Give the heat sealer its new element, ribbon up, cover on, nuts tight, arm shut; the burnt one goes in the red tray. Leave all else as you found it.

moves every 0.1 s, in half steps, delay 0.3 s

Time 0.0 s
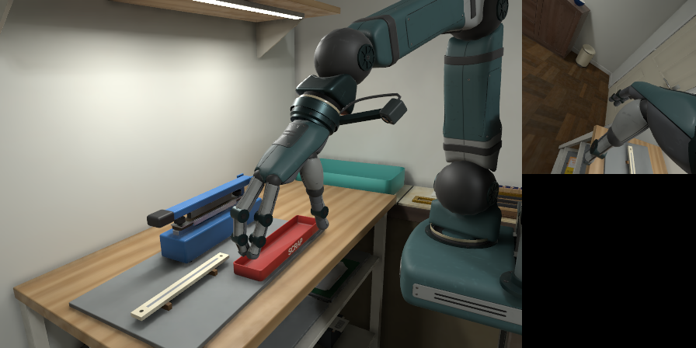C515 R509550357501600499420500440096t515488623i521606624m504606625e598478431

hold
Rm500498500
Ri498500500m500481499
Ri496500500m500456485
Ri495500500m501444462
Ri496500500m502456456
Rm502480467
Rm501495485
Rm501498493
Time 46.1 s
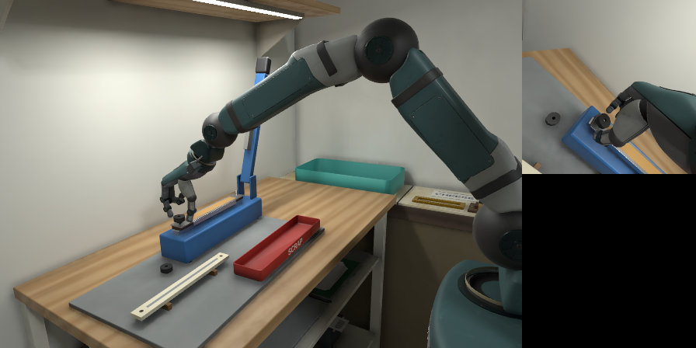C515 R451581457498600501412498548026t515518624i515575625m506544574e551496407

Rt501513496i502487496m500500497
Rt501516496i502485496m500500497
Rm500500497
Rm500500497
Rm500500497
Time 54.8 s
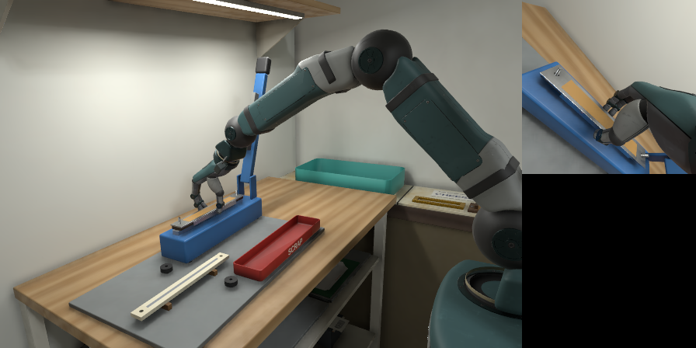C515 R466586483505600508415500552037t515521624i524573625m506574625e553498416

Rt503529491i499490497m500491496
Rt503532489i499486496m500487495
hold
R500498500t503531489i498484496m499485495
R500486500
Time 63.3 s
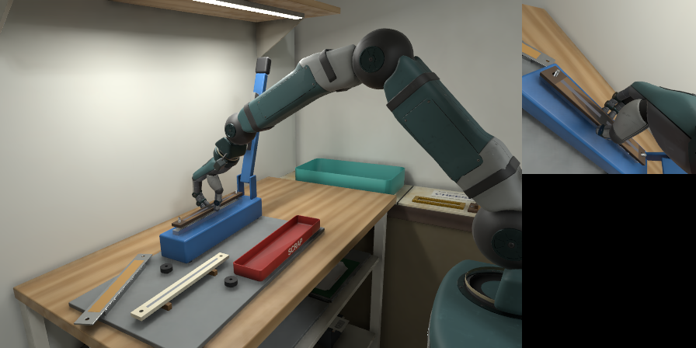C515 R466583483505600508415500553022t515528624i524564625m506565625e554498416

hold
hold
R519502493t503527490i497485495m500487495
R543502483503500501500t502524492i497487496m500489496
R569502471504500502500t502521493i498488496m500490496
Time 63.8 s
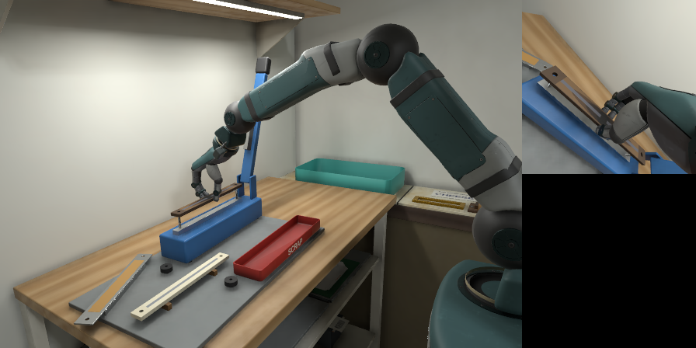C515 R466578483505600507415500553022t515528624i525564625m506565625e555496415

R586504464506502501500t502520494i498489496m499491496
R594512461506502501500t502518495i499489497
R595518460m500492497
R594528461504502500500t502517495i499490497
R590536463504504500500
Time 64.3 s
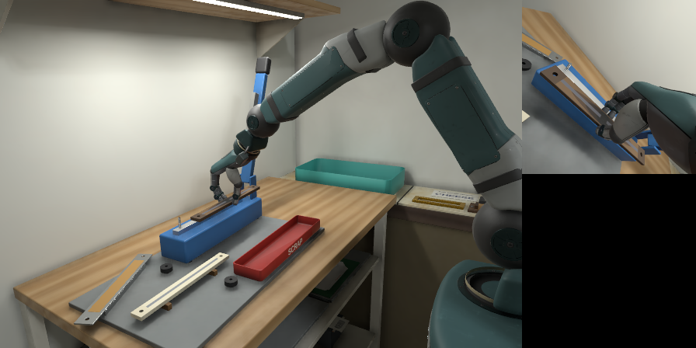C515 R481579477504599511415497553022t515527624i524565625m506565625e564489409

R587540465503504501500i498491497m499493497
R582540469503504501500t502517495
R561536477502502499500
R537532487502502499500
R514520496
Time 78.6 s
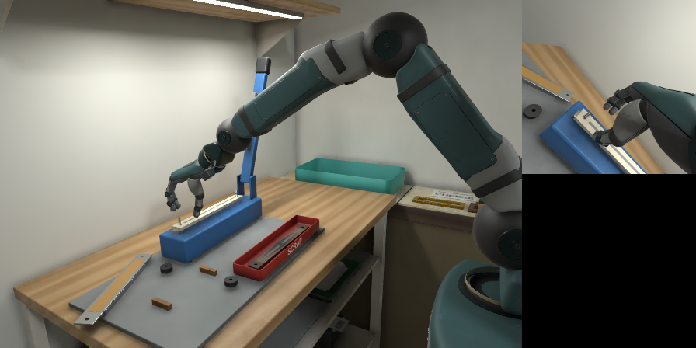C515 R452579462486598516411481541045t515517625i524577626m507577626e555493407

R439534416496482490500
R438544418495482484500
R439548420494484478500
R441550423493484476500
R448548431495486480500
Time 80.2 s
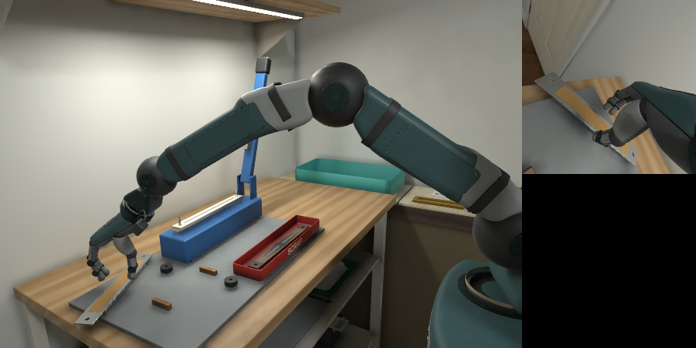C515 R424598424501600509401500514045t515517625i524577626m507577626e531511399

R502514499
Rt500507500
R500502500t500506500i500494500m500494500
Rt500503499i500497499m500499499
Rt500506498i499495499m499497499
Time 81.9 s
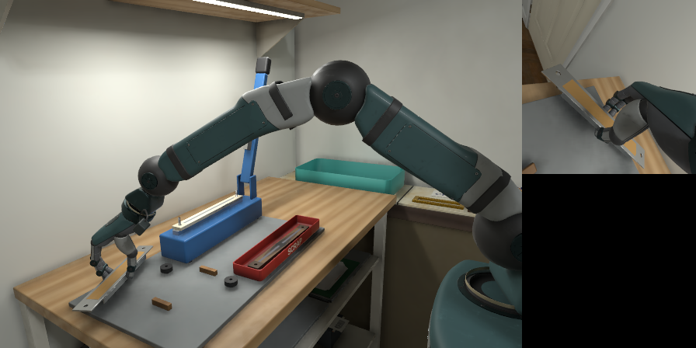C515 R425596424501600509401500514032t515524624i524570625m506570625e532509399

R533410550500510500500
R543426563500512500500
R552444576500514500500
R558472586500516500500
R563500591499518498500
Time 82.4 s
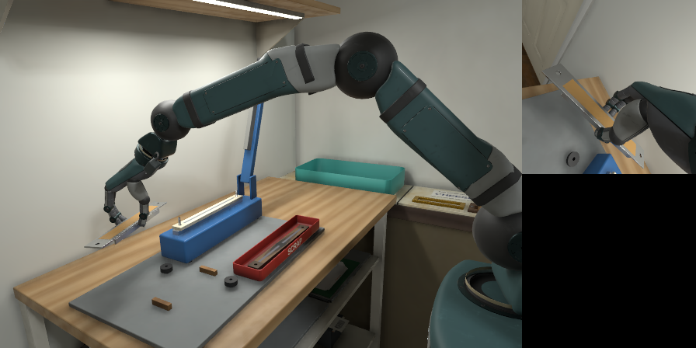C515 R432571435502600509402500521032t515524624i524570625m506570625e542500400

R563520591499518498500
R562532589500518500500
R560536590500518500500
R561536592500518500500
R562536589500518500500
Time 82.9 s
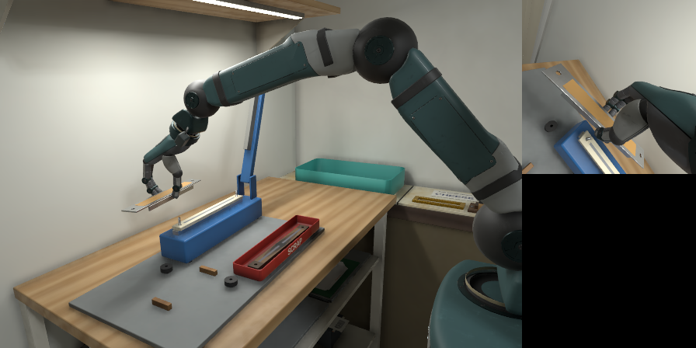C515 R447566456503600508406500535032t515524624i524570625m506570625e551495405

R557536582500516500500
R543534563500512500500
R527530540500508500500
R514518519t500509498m500495498
hold
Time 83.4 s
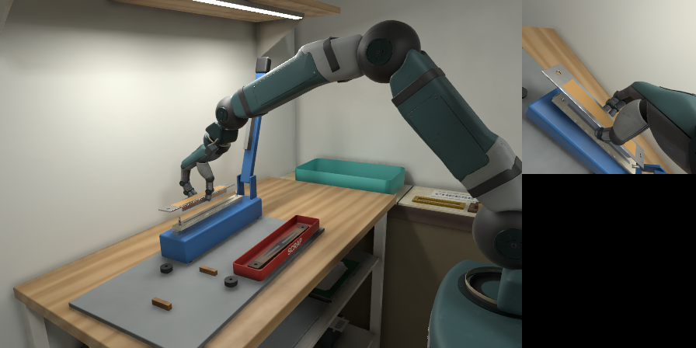C515 R462575478504600508413500550032t515524624i524570625m506570625e554495413

hold
hold
hold
hold
hold
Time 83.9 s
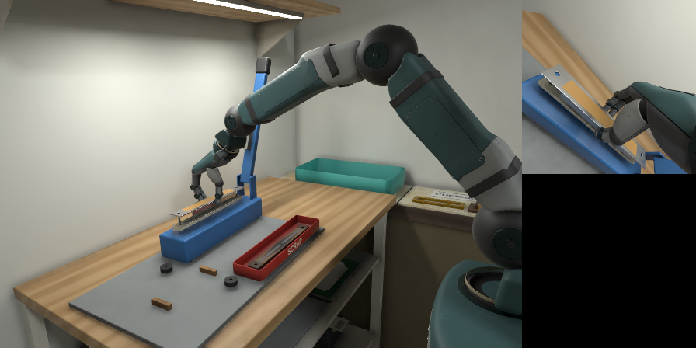C515 R466579483505600507415500553032t515523624i524570625m507570625e555497415

R500502500
R500504500
R499506498
R499508498
R500508500
R500508500
R500508500
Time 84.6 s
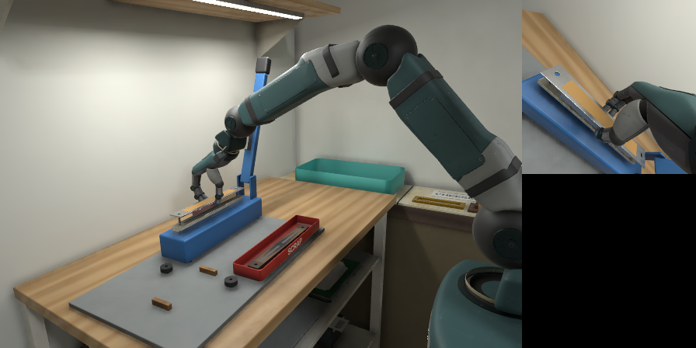C515 R466580483505600508415500553032t515523624i524570625m507570625e554497415

R500508500
hold
R500504500
hold
hold
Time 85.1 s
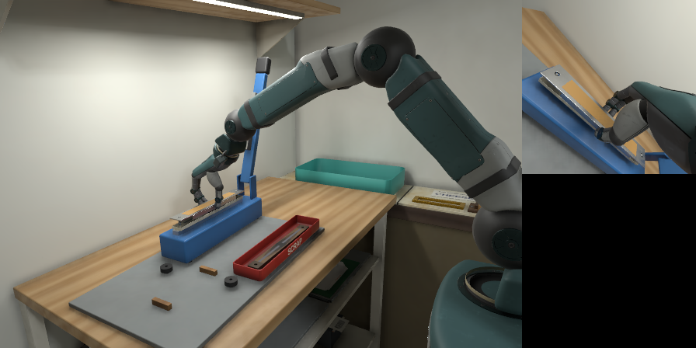C515 R466582483505600508415500553032t515523624i524570625m507570625e554497416

hold
R501510502
R501520502t500507499i500496500m500497499
R500518500t500502500i500499500m500499500
R500508500t500499500i500501500m500501500
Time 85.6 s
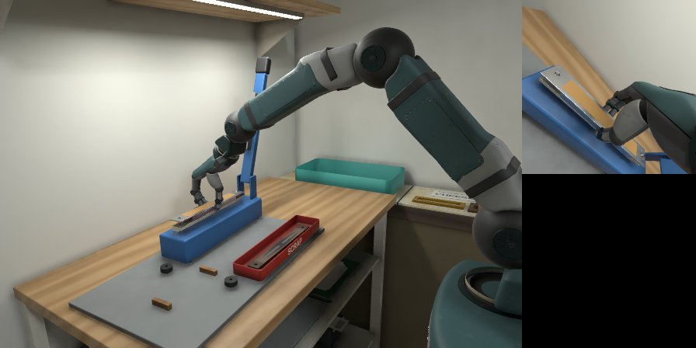C515 R465583483505600508415500553032t515523624i524570625m507570625e554497416

Rt500497500i500503500m500503500
Rt500495500i500505500m500505500
Rt500494500i500506500m500506500
Rt500496500
hold
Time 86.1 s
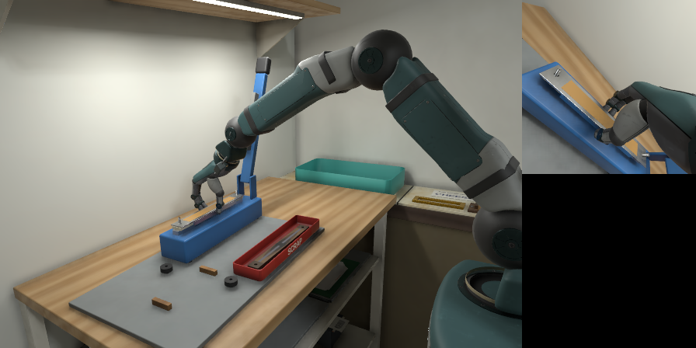C515 R466586483505600508415500553036t515521624i524572626m507572625e553498416

R500494500
R502480499
R502468499
R500464500
R500470500
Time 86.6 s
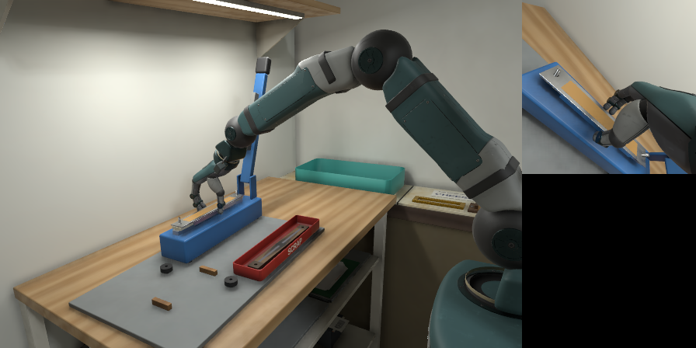C515 R466585483505600508415500553046t514516624i524577626m507577625e553498416

R500482500
hold
hold
hold
Rt500498500i499503500m500498499
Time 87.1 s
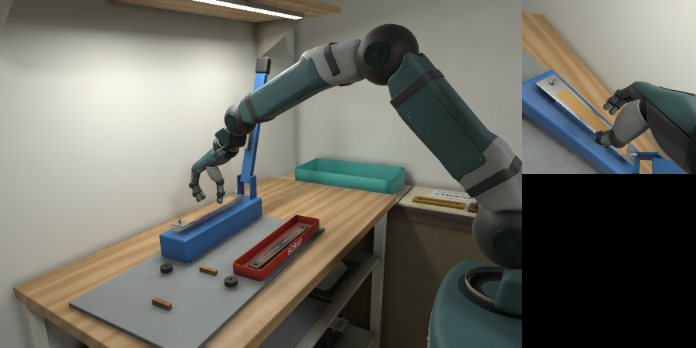C515 R466578483505600508415500553046t514516624i524577626m507577625e555496415

Rt500491501i497511501m499486492
Rt501481501i495520501m498474477
Rt501476499i494524498m499470460
Rt501479498i494518497m501480458
Rm501491475
hold
Rm500500496
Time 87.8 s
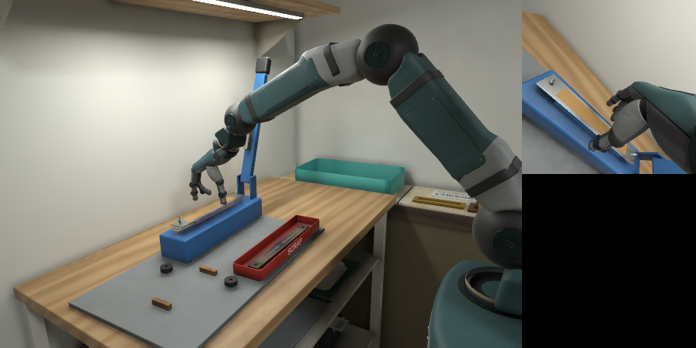C515 R466579483505600508415500553059t515500625i520596627m505552603e555496415

Rt500504501i500498501
R504502483502500503500t500516502i500488502
R514502461506498510500
R525504430510496517500t499513500i499486500
R531506406512494523500t499509499i499489499
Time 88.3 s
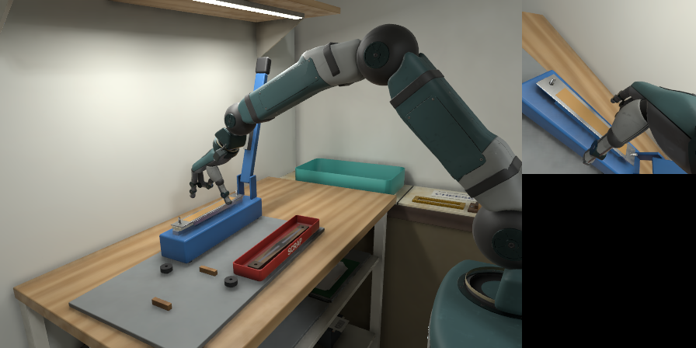C515 R466579483505600508415500553071t515488623i516606624m506544575e555496415

R534510395510494524500t500509500i500489500
R534514392507492519500t500513500i500487500
R534524395500492512500t500507500i500491500
R530530397495490503500i500496500m500500499
R528538401489490493500t500502500i500495500
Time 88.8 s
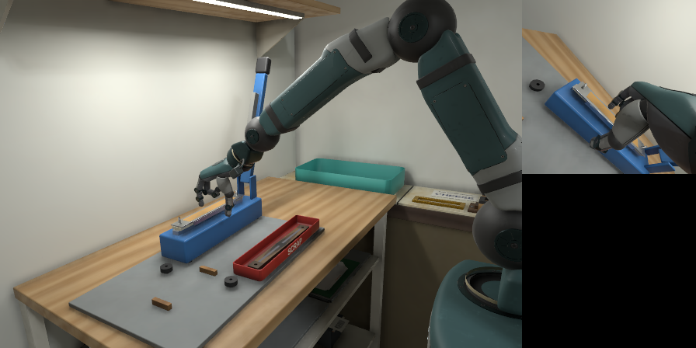C515 R471580465488598516415482549042t515508624i515586625m506544575e565487403

R526544402486490485500t500502500
R523548404485488479500t500503500
R522548406484488477500t500504500m500500501
R518546426486492481500i500496500m501500500
R510540452492494486500t500501500i500499500m500500501
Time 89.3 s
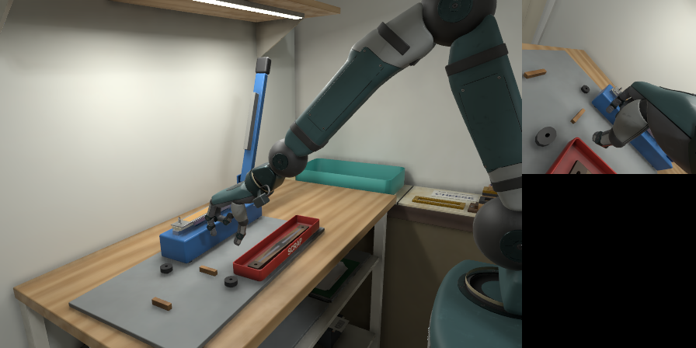C515 R480588439486599510411483542028t515516625i515575625m506544574e572482394

R503526475t500501500
hold
Ri500501500
R499500498
hold
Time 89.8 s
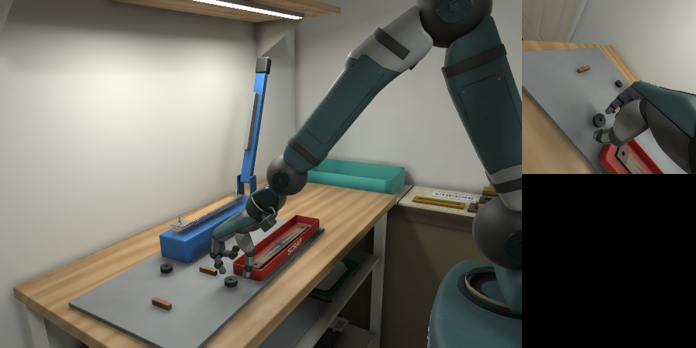C515 R484599423500600501407500537023t515519625i515572625m506544574e569483393

hold
R492508502
R487516506499500498500
R489520505
R497518502t500506500i500494500
R500512500i500490500
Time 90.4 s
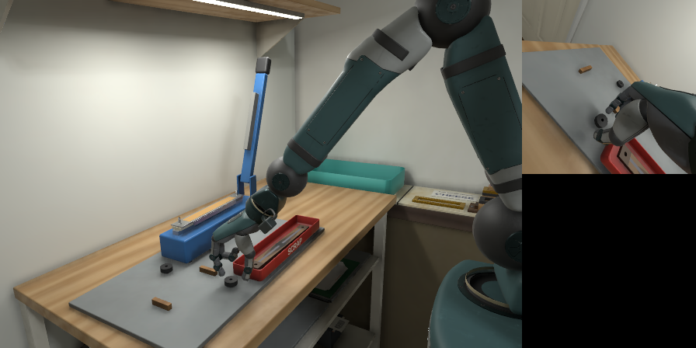C515 R484600422500600500407500537023t515520625i515573625m506544575e568483393

Ri500495500
R500502500t500505500i500495500
Rt500505500i500497500
Rt500501500i500499500
Rt500505498i500494498m500500499
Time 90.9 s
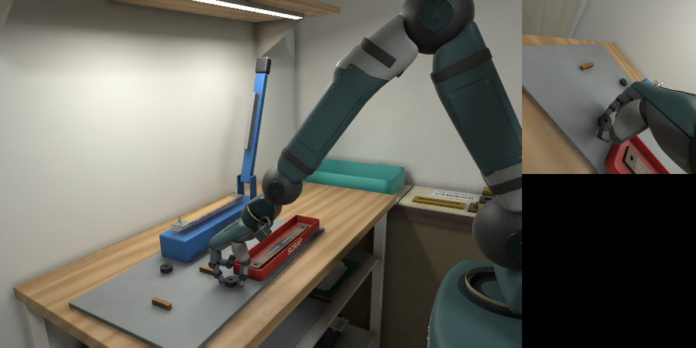C515 R482604423501600500407501537015t515525625i516566626m506544575e565485394

Rt501511496i502488496m500500497
Rt501515495i502485495
Rm500500497
Rm500500497
Ri502486496m500500497
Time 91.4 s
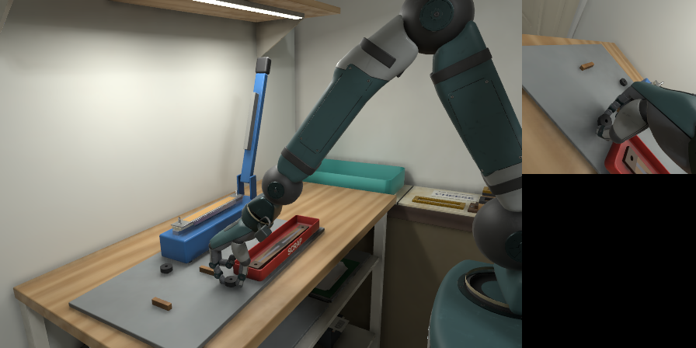C515 R482604423501600500407501537011t515528624i515564625m506544574e565485394

Rm500500497
R500496500m500500497
R498480501
R494460506500502500500m500500497
R481444523500504500500
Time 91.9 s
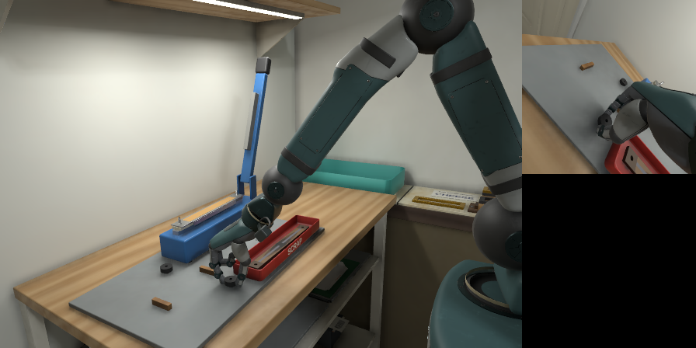C515 R482604423501600500407501537010t515529624i516564625m506544569e565485394

R464436541500506500500m500500497
R453432553500506500500
R450430556500506500500
R447432559501506502500m500501498
R444438562501506502500
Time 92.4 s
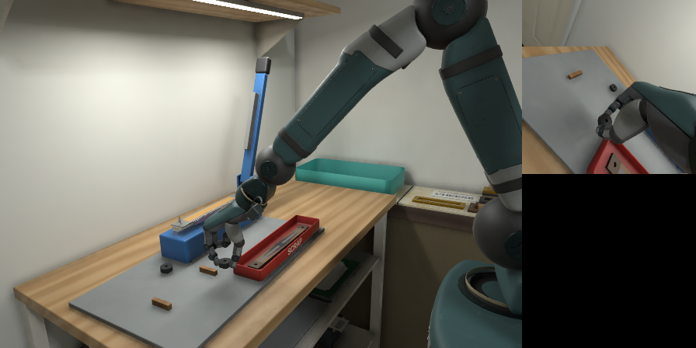C515 R478593427500600500408501539010t515529624i516564625m506544565e568483393

R440450567500508500500
R438460571500508500500
R435470573500506500500
R438478571501506502500
R454494554
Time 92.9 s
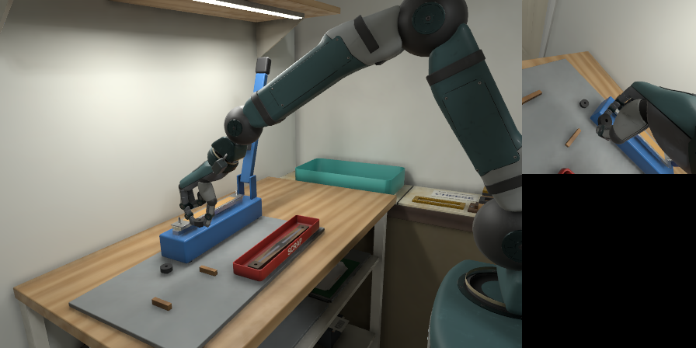C515 R464576442500600500410501544011t515529624i516564625m506545562e563486398

R473504533501502502500
R488506515
hold
hold
hold
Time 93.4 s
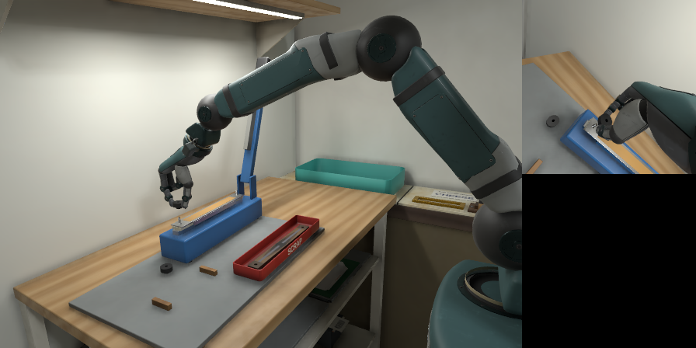C515 R451572457501600500412501548011t515529624i516564625m506545562e552495406

hold
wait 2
R502508499
R502518496
R501522497
R500520500
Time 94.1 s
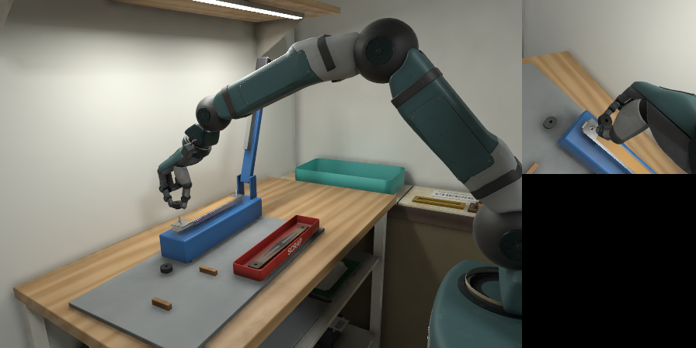C515 R450573458500600500412500548011t515529624i516564625m506545562e551495407

R501516502
R500510500
R500508500
R500508500
R500510500
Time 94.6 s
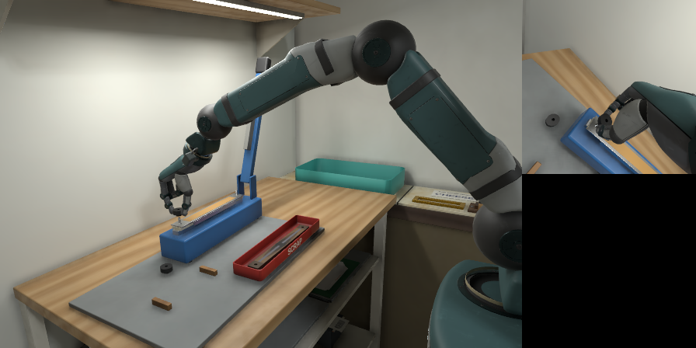C515 R450578458500600500412500548011t515529624i516564625m506545562e550496407

R502510499
R502512499
R500510500
R500508500
R500502500
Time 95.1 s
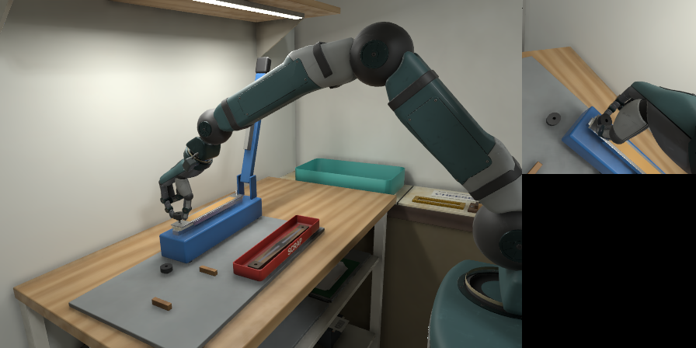C515 R450580458500600500412500548011t515529624i516564625m506545562e550496407

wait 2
Rt501510498i501489497
R500498500t500503499i500496499
Rt500499500i500501500
R503498501501500502500t500497500i500503500
R506500499506500510500t500495500i500505500
R511504495511500521500t500486500i500515500m500499505
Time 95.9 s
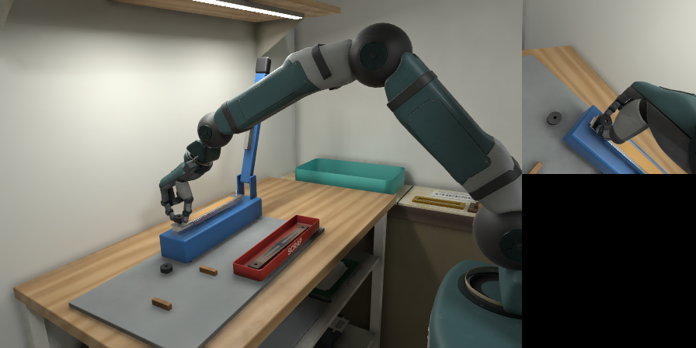C515 R450581458500600500412500548012t515528624i515564625m506545562e549497407

R513508494515500528500t500489500m500498507
R513510494515500528500i500509500m500499509
R510512494515500528500i500502500
R510510496514500527500m500500505
R514506503510502517500t500499501m500500503
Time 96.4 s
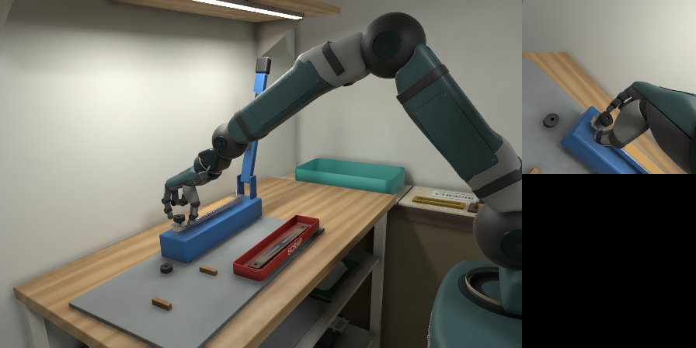C515 R452582457485598509414482547030t515516624i515579625m506543567e553493405

R522502510
R533500508500504500500
R539500499
R539500483i500498500
R529500468500498500500
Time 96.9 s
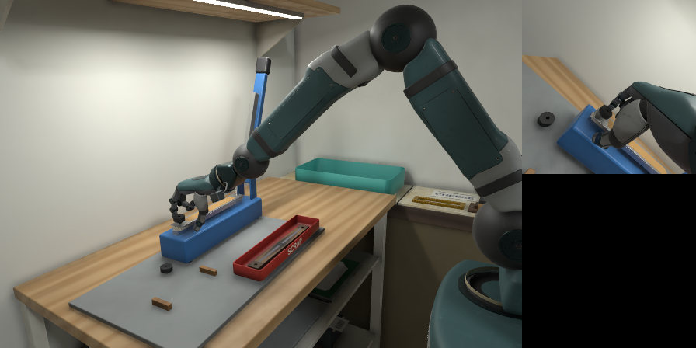C515 R455584458470594517418466546033t515514625i515580625m506543574e557491404

R508500460500494500500i501494500
R484500458500492500500i502495500
R463502471499492498500
R455502488499494498500i502501500
R461500512500498500500i501504500
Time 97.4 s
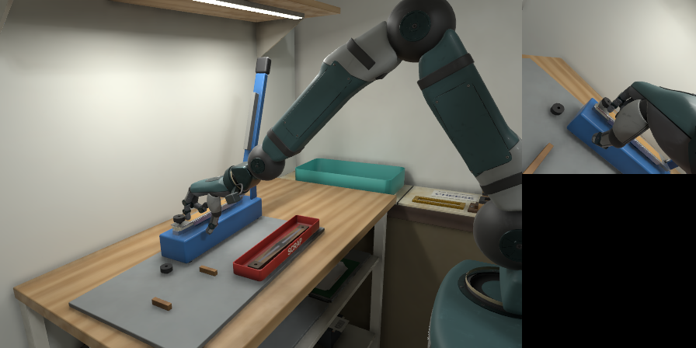C515 R462584452470594517418465546031t515514625i514577625m506543574e562488401

R470500532500502500500i500507501
R492500540500506500500i499507501
R512500539500508500500i498507500
R533500527
R541500510500504500500i498499499
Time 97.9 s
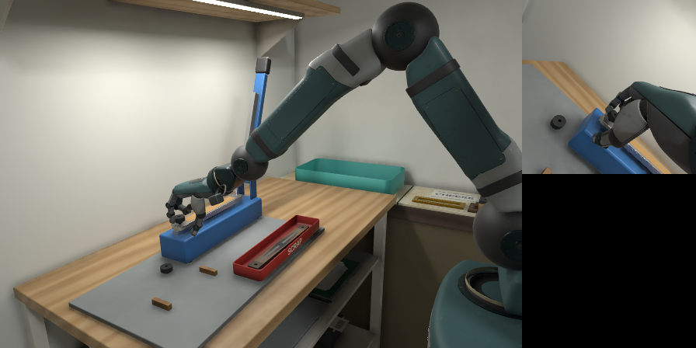C515 R453584453470594516417466544031t515514625i517577626m506543574e557490402

R539500488
R529500471500498500500i499494500
R509500461500494500500i501493500
R486500459500492500500i502493501
R462502465500492500500i502495501
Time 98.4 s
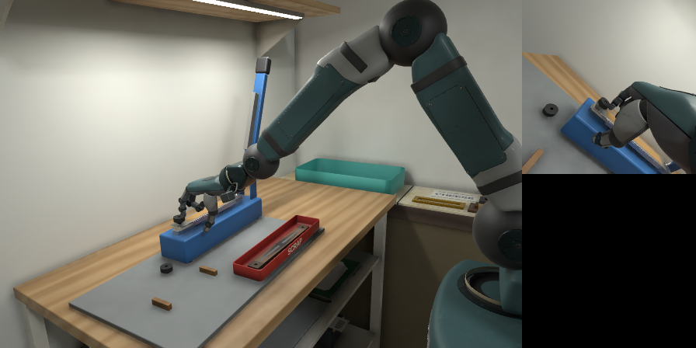C515 R461584456471594517419466547035t515514625i513585625m506543574e560489403

R453502484500494500500i502500501
R458500512i501504500
R468502529499502498500i500507500
R489502540500506500500i499508500
R513500541500506500500i499508500
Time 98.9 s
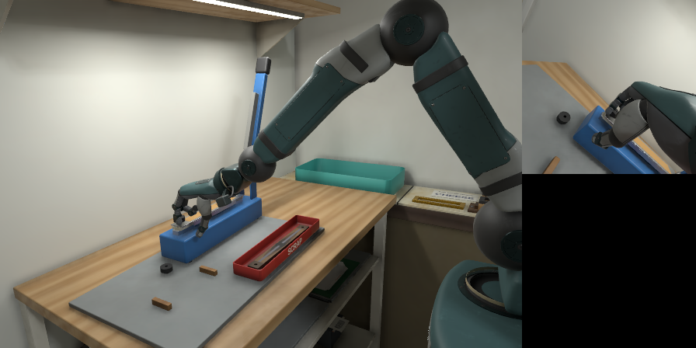C515 R456584450469594516417466544029t515514625i516572625m506543574e559489401

R534500528500506500500i498504500
R543500509500504500500
R539500488i499497500
R530498472500498500500i500494500
R509500461500494500500i501492500
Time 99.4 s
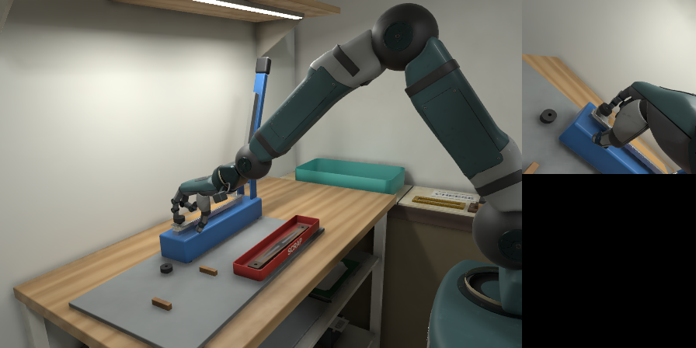C515 R457584457471594517419466547035t515514625i515586625m506543574e558490404

R485500457500492500500i502492500
R462502465499490498500i503494501
R449506482
R457504510
R469502530500502500500i500506501
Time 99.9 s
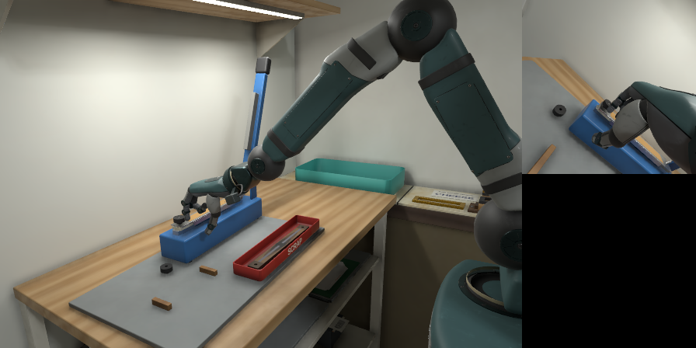C515 R461584451469594516418465545031t515514625i514576625m506543574e562487401

R492502540500506500500i499507500
R513500541500508500500i499508500
R533500527i499505499
R543498509500504500500i499500499
R539500488i499497499
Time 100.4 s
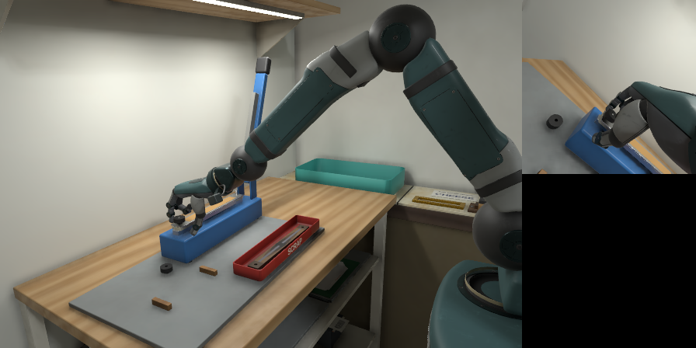C515 R454585455470594516417466545032t515514625i517580626m506543574e556491403

R529498471500498500500i499493500
R508500460500494500500i500492500
R485500457500492500500i502492501
R464502464500490500500i503494500
R449506482
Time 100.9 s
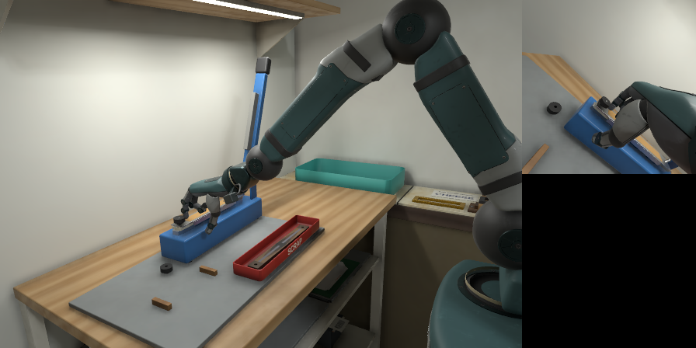C515 R462584455471594517419466547035t515514625i513584625m506543574e561488402

R458502512i501503501
R470502528500502500500i500506501
R487502532500504500500i499507501
R501500528500504500500i499507500
R506500517i499505500
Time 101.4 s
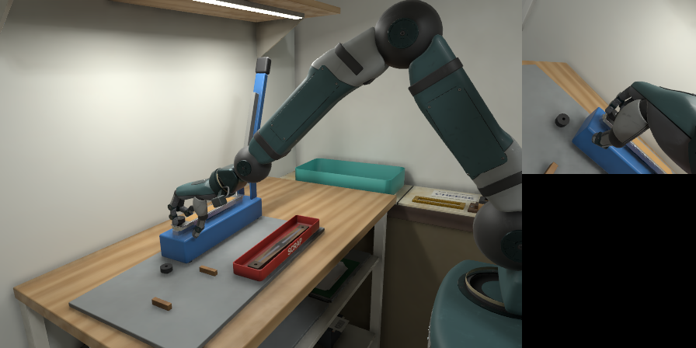C515 R454584451470594516417466543029t515514625i517573625m506543574e558490402

hold
Ri498500500
hold
Ri499499500
R508500505500502500500i500498500
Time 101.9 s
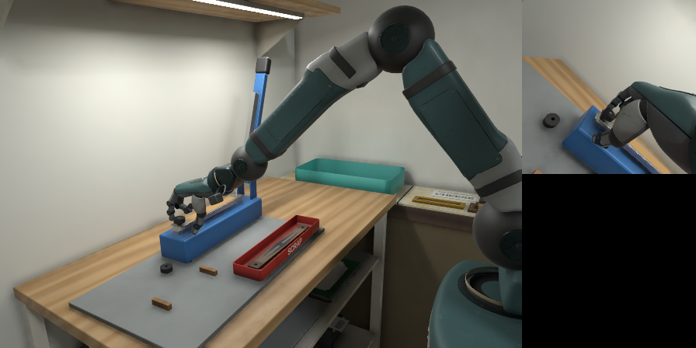C515 R454585456470594517418466545033t515514625i516582626m506543574e556491404

R515500509
R519500507500502500500i500497500
R519500505500502500500
R522500501i500494500
R524500497500502500500i501493499
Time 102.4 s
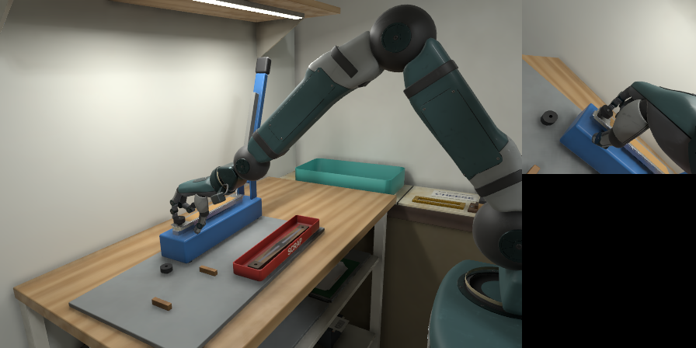C515 R455585457470594517418466546034t515514625i515583626m506543574e557491404

R523500491i502492499
R517498485i502491499
R515492482
R513486483502496499500i502494500
R504482488507490493500i502498501
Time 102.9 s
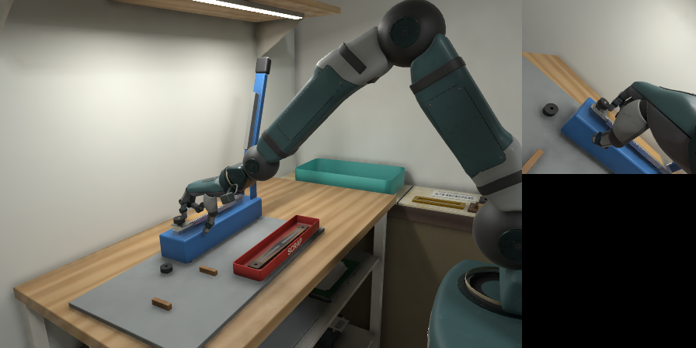C515 R461585457470594517419466547033t515514625i514581625m506543574e560489403

R494480494516484488500i500502501
R488486500520482487500i499504501
R488494503522482486500i499504500
R487498501522480486500
R487500501522480486500
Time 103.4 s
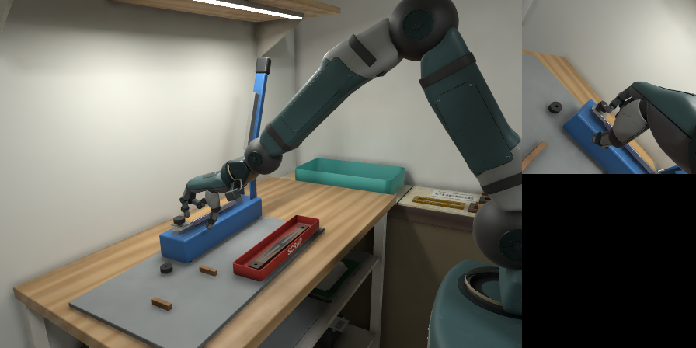C515 R462581454474594522414467538031t515514625i516576625m506543574e563487401

R487498501520480487500
R487498501520482487500
R488498500520480487500
R487498501520480487500
R487498501520480487500
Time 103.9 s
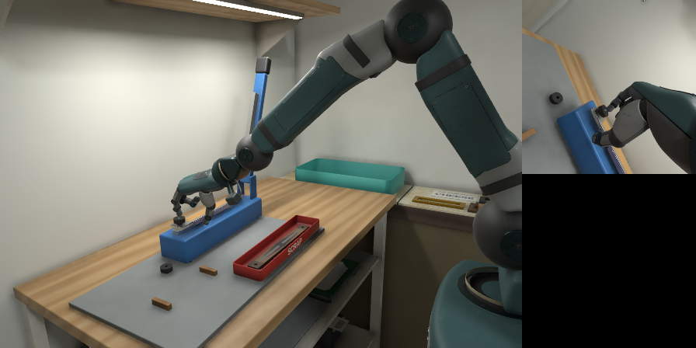C515 R459580455480591537405473516032t515514625i515579625m506543574e561488401

R486498499520480487500
R486496499520480487500
R486498499520480487500t500506500i500495500
R484504501521480489500
R481510500523480488500i500495500
